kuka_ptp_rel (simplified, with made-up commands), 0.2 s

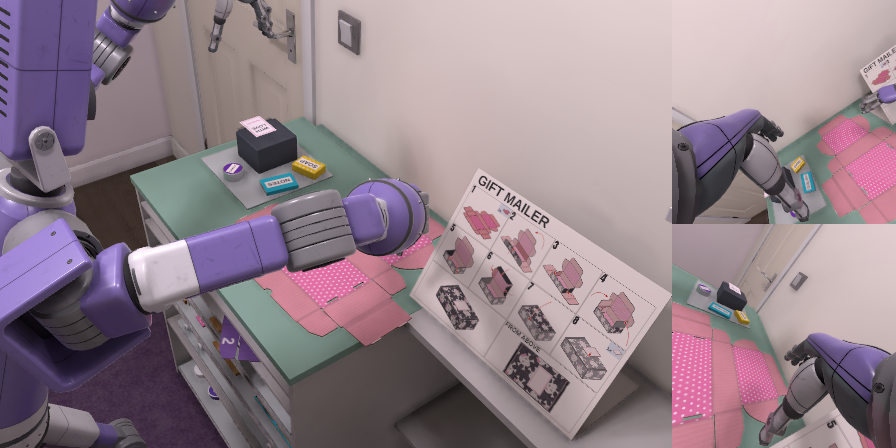R joints 134 25 -142 67 18 22 88, 685 -98 960, 24 19 -95, 55 78 30, 96, tips 15 -12 123, 21 106 124, 4 106 125, -13 107 122. L joints 124 39 -43 91 65 -115 37, 538 221 1269, 0 0 -100, -100 0 0, 96, tips 15 12 123, 21 -106 124, 4 -106 125, -13 -107 122. Torso joints 423. Base. Camera -14 -875 1817, 45 63 -64, 82 -57 1

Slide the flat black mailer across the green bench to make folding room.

R: PTP_REL {A1 -0.07, A2 -0.34, A3 -1.40, A4 -0.67, A5 1.89, A6 -1.27, A7 3.81}
